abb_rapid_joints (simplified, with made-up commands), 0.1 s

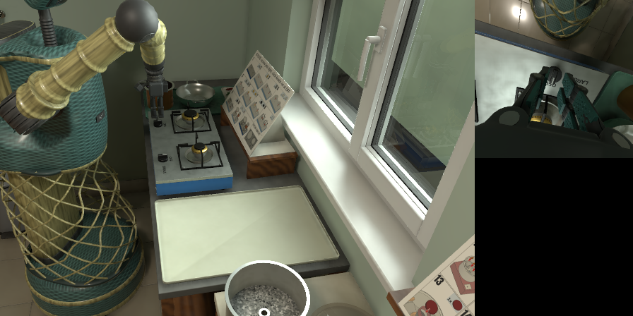R joints 131 0 72 128 -63 -54 87, 346 196 152, 0 0 -100, -44 90 0, 26. Torso joints 555. Base. Camera 982 -1243 1006, -16 81 -57, 97 23 5
MoveAbsJ [130.5,-0.3,72.2,128.2,-63.3,-53.8,87.1], v10, fine, tool0;
g_MoveTo 26.2;
Set_torso [555.0];
Set_base [0.0,0.0,0.0];

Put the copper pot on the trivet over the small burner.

MoveAbsJ [130.6,0.2,72.6,128.0,-62.1,-54.4,86.0], v80, fine, tool0;
